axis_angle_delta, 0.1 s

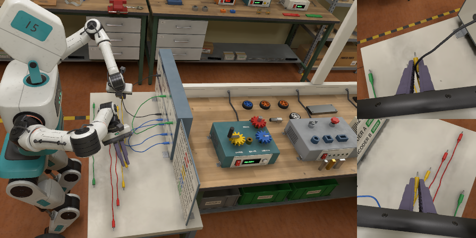R 424 -247 96, 26 -44 -86, -94 -32 -12, 10. L 441 212 100, 15 53 -83, 98 -21 4, 11. Base. Camera 353 -1101 1204, 23 69 -68, 97 -19 13

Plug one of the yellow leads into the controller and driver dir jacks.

right position: -2.5 0.7 0.7; rotation: 0.55 -0.41 0.72 6.2; gripper: 0.0
left position: -4.7 0.1 -0.2; rotation: 0.12 0.75 -0.65 0.8; gripper: 0.0
